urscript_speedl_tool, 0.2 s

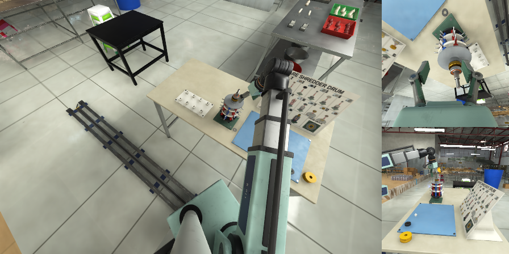R 302 524 468, -7 97 24, -97 -1 -24, 72. Base. Camera 783, 0 87 49, 100 0 0

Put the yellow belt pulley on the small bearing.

speedl(in_tool([0.232, -0.123, 0.035, -0.11, 0.01, -0.49]), a=5)
rq_move(64)
set_base([0.000, 0.000, 0.00])
